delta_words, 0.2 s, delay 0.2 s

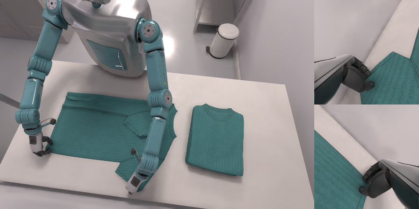R -567 844 112, 0 100 -2, -11 -2 -99, 19, tips 15 29 124, 21 64 125, 4 63 125. L -99 843 -54, -1 100 -1, 55 2 83, 18, tips 15 -30 125, 21 -63 125, 4 -63 125. Base. Camera 860, 1 92 40, 100 -1 0

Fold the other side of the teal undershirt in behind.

R left 1 down 4 away 6 tipaway 0 close 12t500505500i500494500m500492500 L right 2 down 2 away 3 tipaway 0 close 16t500492500i500509500m500508500 B500500500
